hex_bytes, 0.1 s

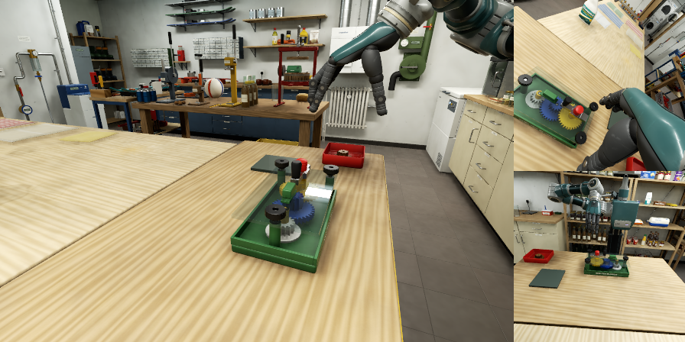R 161 73 489, 0 100 0, -93 0 38, 96, tips 15 -12 123, 21 104 125, 4 106 125, -12 107 121, -28 104 103. Base. Camera 290, 0 37 93, 100 1 0

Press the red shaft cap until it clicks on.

done
